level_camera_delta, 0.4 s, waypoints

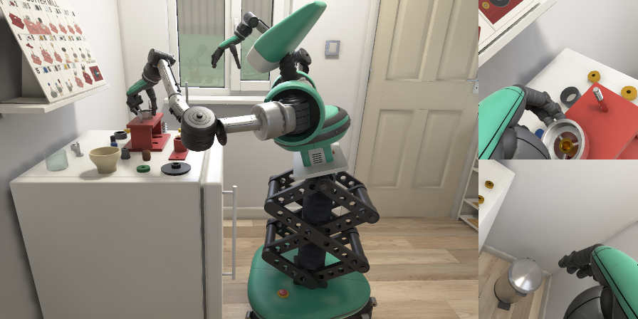R -57 105 1517, 0 100 0, -99 0 16, 96, tips 15 -12 123, 21 106 124, 4 106 125, -13 107 122, -28 104 102. L -342 245 1158, 4 99 16, 95 1 -30, 51, tips 15 -12 124, 24 -78 125, 7 -78 125, -11 -42 56, -22 -42 51. Base. Camera 1219, 1 35 94, 100 -2 0

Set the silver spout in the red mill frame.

R500500500 L500513500500500500485t501489499i499506499m500506499r500500500l500500500
